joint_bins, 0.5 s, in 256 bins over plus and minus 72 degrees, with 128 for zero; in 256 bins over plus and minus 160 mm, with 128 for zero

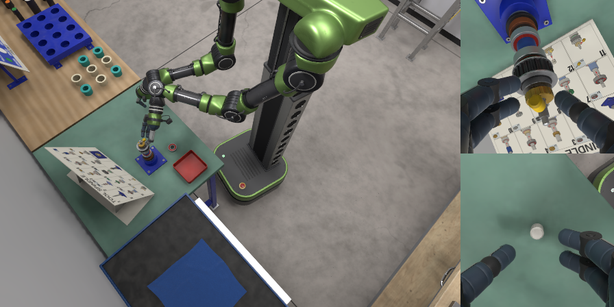R joints 17 -2 85 -12 -44 -161, 487 -361 894, 0 0 -100, -87 49 -1, 40, tips 0 -29 145, 12 28 147, -12 28 146. L joints -48 27 65 -63 -99 -52, 587 -91 1061, 56 12 -82, 19 95 26, 32, tips 0 25 146, 12 -24 147, -12 -24 147. Torso joints 832. Base. Camera 592 595 2257, -23 -33 -92, -86 51 3

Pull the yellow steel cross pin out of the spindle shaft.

128 128 128 128 128 128 81 128 128 128 128 128 128 128 128 128 128 128 128 128 128 128 22 128 117 128 128 128 128 128 140 128 128 128 128 128
